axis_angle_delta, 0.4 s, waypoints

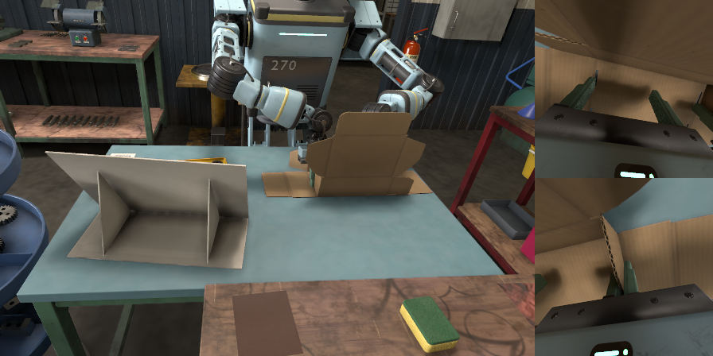R 467 -5 17, 23 -1 -97, -6 -100 0, 3. L 491 171 43, 27 -3 -96, -6 -100 1, 95. Base. Camera 1365 -362 627, -83 18 -53, 18 98 6

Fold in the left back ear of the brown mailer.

right position: 0.2 -0.1 -1.3; rotation: 0.44 0.90 0.07 0.7; gripper: 0.0
left position: 0.4 8.5 1.3; rotation: -0.80 0.57 -0.17 8.7
base: 0.0 0.0 0.0
